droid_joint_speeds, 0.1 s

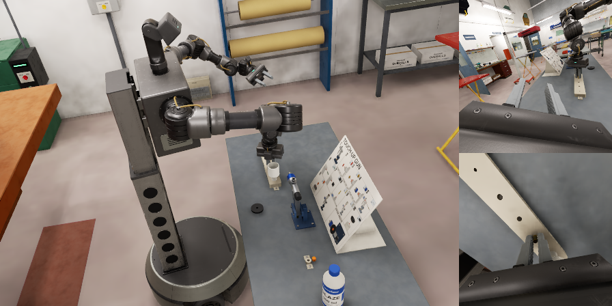R joints 85 14 -117 108 -64 -13 126, 429 -117 770, 0 0 -100, 83 -56 0, 11. L joints 69 61 -108 81 32 54 -125, 571 308 968, 27 -96 1, -85 -24 -47, 41. Torso joints 716. Base. Camera 15 -1487 1967, 13 78 -61, 96 -26 -12

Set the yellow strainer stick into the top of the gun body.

[0.00, 0.00, 0.00, 0.00, 0.00, 0.00, 0.00, 1.00, 0.00, 0.00, 0.00, 0.00, 0.00, 0.00, 0.00, 0.63, 0.000, 0.000, 0.000, 0.00]
